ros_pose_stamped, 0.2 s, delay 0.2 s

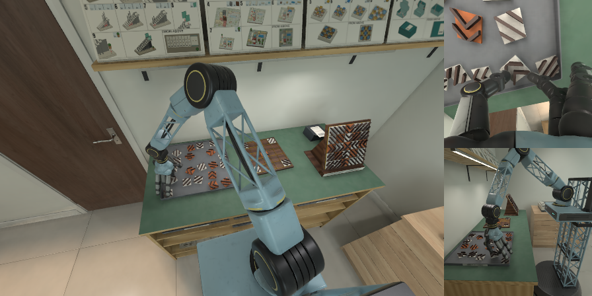R 624 355 69, 1 0 -100, -91 40 -1, 33, tips 0 -27 176, 30 109 169, 0 29 178, -30 109 169. Base. Head -14 47. Camera 17 184 919, 66 -17 -73, -24 -97 0
pose: {position: {x: 0.6237, y: 0.3551, z: 0.0687}, orientation: {x: -0.546, y: 0.838, z: -0.004, w: 0.004}}
gripper: {position: 0.0331}
thumb: {thumb_x: 0.0000, thumb_y: -0.0270, thumb_z: 0.1758}
index: {index_x: 0.0303, index_y: 0.1091, index_z: 0.1693}
middle: {middle_x: 0.0000, middle_y: 0.0295, middle_z: 0.1776}
ring: {ring_x: -0.0303, ring_y: 0.1091, ring_z: 0.1693}
base: {forward: 0.0000, left: 0.0000, turn_left: 0.000}
head: {pan: -0.247, tilt: 0.821}

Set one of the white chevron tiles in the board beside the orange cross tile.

pose: {position: {x: 0.6398, y: 0.2736, z: 0.0971}, orientation: {x: -0.442, y: 0.897, z: -0.002, w: 0.002}}
gripper: {position: 0.0183}
thumb: {thumb_x: 0.0000, thumb_y: -0.0199, thumb_z: 0.1735}
index: {index_x: 0.0303, index_y: 0.0995, index_z: 0.1746}
middle: {middle_x: 0.0000, middle_y: 0.0185, middle_z: 0.1747}
ring: {ring_x: -0.0303, ring_y: 0.0995, ring_z: 0.1746}
